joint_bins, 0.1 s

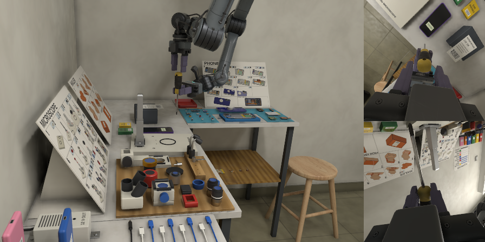R joints 24 27 -110 57 53 36 -121, 345 -46 186, 42 91 -6, -91 42 0, 26. L joints 18 1 -66 92 62 -109 69, 346 -43 291, 0 0 -100, 91 -42 0, 46. Torso joints 698. Base. Camera -113 1353 515, 28 -91 -31, -95 -31 5

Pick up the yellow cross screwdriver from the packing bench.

128 128 128 128 128 128 128 1 123 124 134 122 128 136 122 125 128 128 128 128
